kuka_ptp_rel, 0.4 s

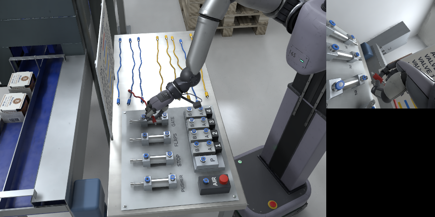R joints 119 6 15 94 13 35 -36, 634 -89 102, 39 -10 -91, 91 21 37, 3, tips 16 27 90, 16 48 91, 6 38 53, -8 36 47. Torso joints 845. Base. Camera 884 560 893, -29 -62 -73, -91 42 -1

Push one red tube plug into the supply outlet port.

PTP_REL {A1 1.59, A2 -11.24, A3 -0.82, A4 1.21, A5 2.17, A6 6.14, A7 -6.22}
GRIP(0.0)
